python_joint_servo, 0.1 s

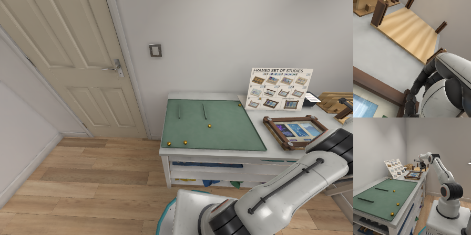R joints 53 50 47 -39 62 23, 521 -696 55, 0 1 -100, 11 -99 -1, 7, tips 25 45 155, 25 84 157, 9 63 92, -14 60 82, -31 58 74. Torso joints 340. Base. Camera 22 166 609, 70 10 -71, 15 -99 0
arm.servo_j([0.926, 0.870, 0.822, -0.686, 1.075, 0.400])
arm.gripper.move(0.007)
arm.move_thumb(0.025, 0.045, 0.155)
arm.move_index(0.025, 0.084, 0.157)
arm.move_middle(0.009, 0.063, 0.092)
arm.move_ring(-0.014, 0.060, 0.082)
arm.move_little(-0.031, 0.058, 0.074)
torso.move(0.340)
base.move(0.000, 0.000, 0.000)

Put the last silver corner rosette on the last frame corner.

arm.servo_j([0.926, 0.868, 0.829, -0.685, 1.068, 0.405])
arm.gripper.move(0.000)
arm.move_thumb(0.025, 0.048, 0.153)
arm.move_index(0.026, 0.080, 0.155)
arm.move_ring(-0.014, 0.060, 0.081)
arm.move_little(-0.030, 0.058, 0.075)
